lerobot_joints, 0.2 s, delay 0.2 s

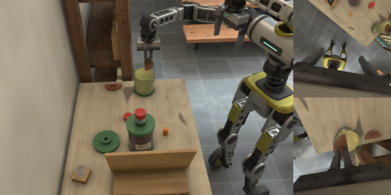R joints 76 59 -66 84 -99 101 -44, 486 -376 199, 0 0 -100, 92 -40 0, 11. L joints 142 7 -100 78 141 -99 71, 341 -22 475, 0 0 -100, 0 -100 0, 110. Torso joints 484. Base. Camera 1012 645 1053, -32 -64 -70, -89 46 -1
{"right_j1.pos": 76.2, "right_j2.pos": 58.8, "right_j3.pos": -66.2, "right_j4.pos": 83.9, "right_j5.pos": -98.7, "right_j6.pos": 101.1, "right_j7.pos": -43.7, "right_grip.pos": 10, "left_j1.pos": 142.3, "left_j2.pos": 7.2, "left_j3.pos": -99.6, "left_j4.pos": 77.8, "left_j5.pos": 141.1, "left_j6.pos": -99.2, "left_j7.pos": 70.5, "left_grip.pos": 100, "t1.pos": 484.4, "forward.pos": 0.0, "left.pos": 0.0, "turn_left.pos": 0.0}

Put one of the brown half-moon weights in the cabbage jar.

{"right_j1.pos": 75.8, "right_j2.pos": 58.8, "right_j3.pos": -66.2, "right_j4.pos": 84.0, "right_j5.pos": -98.8, "right_j6.pos": 100.7, "right_j7.pos": -43.7, "right_grip.pos": 0, "left_j1.pos": 142.3, "left_j2.pos": 7.2, "left_j3.pos": -99.6, "left_j4.pos": 77.9, "left_j5.pos": 141.1, "left_j6.pos": -99.2, "left_j7.pos": 70.5, "left_grip.pos": 100, "t1.pos": 484.5, "forward.pos": 0.0, "left.pos": 0.0, "turn_left.pos": 0.0}
